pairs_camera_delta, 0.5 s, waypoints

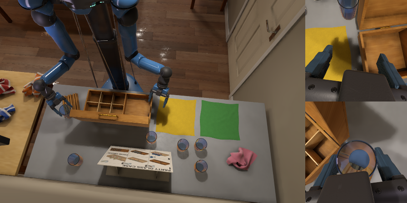R -577 56 1346, 42 68 61, -68 68 -29, 75. L 29 6 1343, -23 80 55, -91 -38 17, 94. Base. Camera 2255, 0 -39 -92

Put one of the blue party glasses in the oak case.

R: position x=+67 y=-58 z=+22 rotation rx=-0.2 ry=+4.3 rz=+9.8 grip=-6 | L: position x=+0 y=+0 z=+0 | base forward=+0 left=+0 turn_left=+0.0
